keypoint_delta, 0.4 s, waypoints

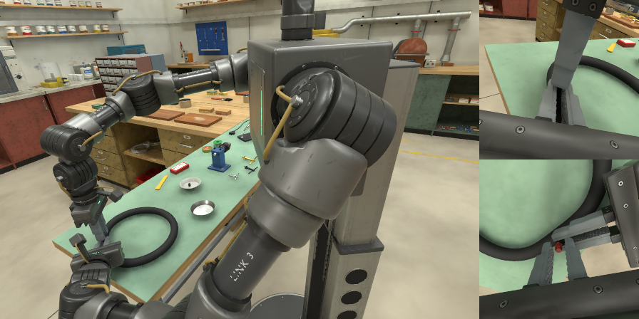R -427 502 550, 0 100 0, 16 0 -99, 18. L -424 531 543, -37 26 89, 92 0 38, 9. Base. Camera 568, -2 46 89, 100 5 0

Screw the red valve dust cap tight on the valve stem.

R500499500473500482526500519 L500500500492500496508500503 B500500500
